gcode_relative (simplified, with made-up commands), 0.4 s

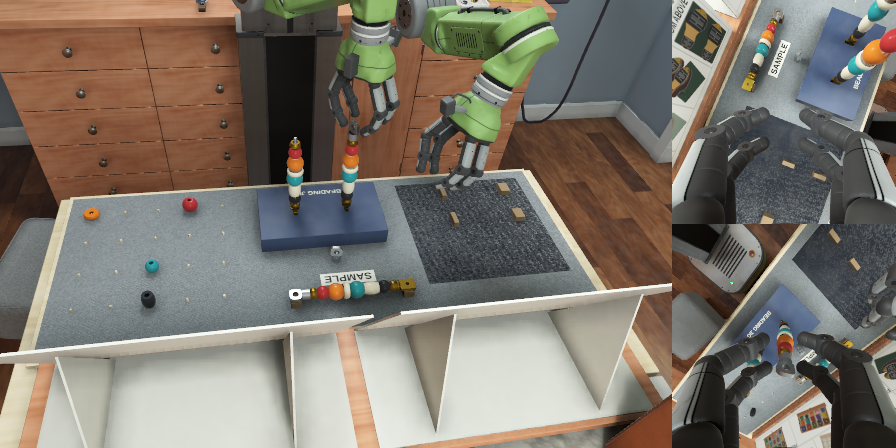R 503 64 237, 1 0 -100, 71 70 0, 29, tips 18 -22 146, 18 22 146, -18 22 146, -18 -22 146. L 592 188 179, 15 -40 -90, -94 -34 0, 31, tips 18 23 147, 18 -23 147, -18 -24 146, -18 24 147. Base. Camera 1249 -132 757, -69 16 -71, 16 99 6

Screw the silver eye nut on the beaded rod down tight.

T1 G91 G1 X-3.6 Y-14.5 Z0.1 A0.1 B0.0 C49.4 S28.7
T2 G91 G1 X0.0 Y0.0 Z0.0 A0.0 B0.0 C0.0 S31.1
